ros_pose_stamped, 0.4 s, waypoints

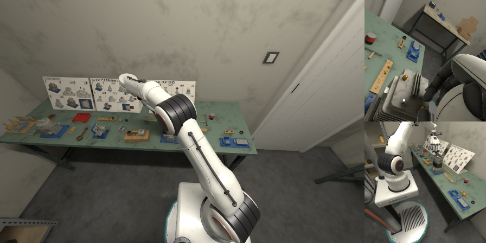R 553 308 1041, -3 -11 -99, -18 -98 11, 5, tips 24 48 154, 25 86 156, 9 62 101, -14 57 93, -31 56 81. Base. Head 3 49. Camera 20 163 1634, 65 3 -76, 5 -100 0
pose: {position: {x: 0.5528, y: 0.3076, z: 1.0412}, orientation: {x: 0.994, y: -0.092, z: -0.008, w: 0.054}}
gripper: {position: 0.0050}
thumb: {thumb_x: 0.0238, thumb_y: 0.0477, thumb_z: 0.1545}
index: {index_x: 0.0253, index_y: 0.0858, index_z: 0.1565}
middle: {middle_x: 0.0090, middle_y: 0.0624, middle_z: 0.1010}
ring: {ring_x: -0.0139, ring_y: 0.0572, ring_z: 0.0929}
little: {little_x: -0.0306, little_y: 0.0560, little_z: 0.0808}
base: {forward: 0.0000, left: 0.0000, turn_left: 0.000}
head: {pan: 0.053, tilt: 0.862}

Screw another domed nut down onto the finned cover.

pose: {position: {x: 0.5553, y: 0.3030, z: 1.0453}, orientation: {x: 0.948, y: 0.280, z: 0.042, w: 0.146}}
gripper: {position: 0.0046}
thumb: {thumb_x: 0.0239, thumb_y: 0.0483, thumb_z: 0.1546}
index: {index_x: 0.0252, index_y: 0.0855, index_z: 0.1563}
middle: {middle_x: 0.0088, middle_y: 0.0618, middle_z: 0.1050}
ring: {ring_x: -0.0140, ring_y: 0.0572, ring_z: 0.0932}
little: {little_x: -0.0303, little_y: 0.0559, little_z: 0.0843}
base: {forward: -0.0001, left: -0.0001, turn_left: 0.000}
